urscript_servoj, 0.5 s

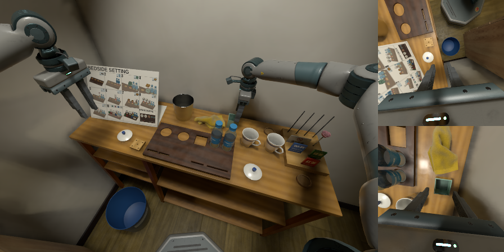R joints 90 39 -105 79 -87 76 -30, 701 -306 93, 0 0 -100, 93 -36 0, 78. L joints 90 55 -74 107 94 -105 117, 572 335 277, 0 0 -100, -90 44 0, 37. Torso joints 725. Base. Camera 135 -5 649, 67 -5 -74, -7 -100 0
servoj([1.5793, 0.6872, -1.8298, 1.3744, -1.5166, 1.3182, -0.5204]) # right
rq_move(100) # right
servoj([1.5674, 0.9576, -1.2937, 1.8635, 1.6432, -1.8313, 2.0350]) # left
rq_move(181) # left
set_torso([0.725])
set_base([0.000, 0.000, 0.0000])

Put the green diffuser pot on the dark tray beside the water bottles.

servoj([1.4970, 0.6344, -1.8353, 1.2932, -1.5461, 1.2539, -0.5464]) # right
servoj([1.5675, 0.9583, -1.2935, 1.8647, 1.6435, -1.8313, 2.0356]) # left
set_base([0.000, 0.000, 0.0002])
